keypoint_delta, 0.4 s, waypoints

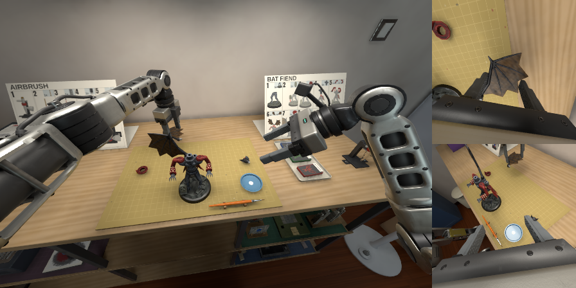R 138 255 290, -67 71 23, 33 0 94, 85. L -181 355 506, 4 100 2, 29 -3 96, 66. Base. Head 0 40. Camera 453, 0 64 76, 100 0 0

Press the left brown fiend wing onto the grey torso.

R500500499500500502503500501 L492472503552486487500506541 B500500500
